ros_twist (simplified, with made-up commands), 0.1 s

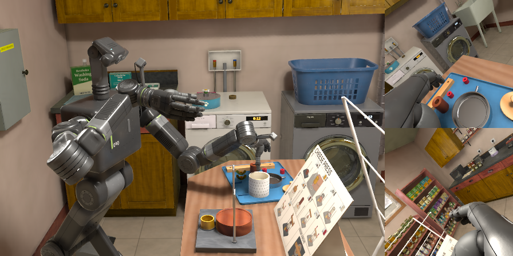R 476 -161 524, 80 57 -16, 59 -81 4, 96, tips 15 -12 123, 21 106 124, 4 106 125, -13 107 122, -28 104 102. L 527 359 133, 9 20 -98, 3 -98 -20, 96, tips 15 26 115, 21 -120 115, 4 -120 116, -12 -121 113, -29 -118 92. Base. Camera 1035 -1310 874, -42 85 -32, 90 44 -3

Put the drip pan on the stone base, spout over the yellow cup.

right_twist: {linear: {x: 0.003, y: 0.004, z: 0.000}, angular: {x: 0.00, y: 0.00, z: 0.00}}
right_gripper: {position: 0.096}
right_thumb: {thumb_x: 0.000, thumb_y: 0.000, thumb_z: 0.000}
right_index: {index_x: 0.000, index_y: 0.000, index_z: 0.000}
right_middle: {middle_x: 0.000, middle_y: 0.000, middle_z: 0.000}
right_ring: {ring_x: 0.000, ring_y: 0.000, ring_z: 0.000}
right_little: {little_x: 0.000, little_y: 0.000, little_z: 0.000}
left_twist: {linear: {x: 0.002, y: 0.012, z: -0.006}, angular: {x: -0.04, y: -0.01, z: 0.07}}
left_gripper: {position: 0.096}
left_thumb: {thumb_x: 0.000, thumb_y: 0.000, thumb_z: 0.000}
left_index: {index_x: 0.000, index_y: 0.000, index_z: 0.000}
left_middle: {middle_x: 0.000, middle_y: 0.000, middle_z: 0.000}
left_ring: {ring_x: 0.000, ring_y: 0.000, ring_z: 0.000}
left_little: {little_x: 0.000, little_y: 0.000, little_z: 0.000}
cmd_vel: {linear: {x: 0.000, y: 0.000}, angular: {z: 0.00}}
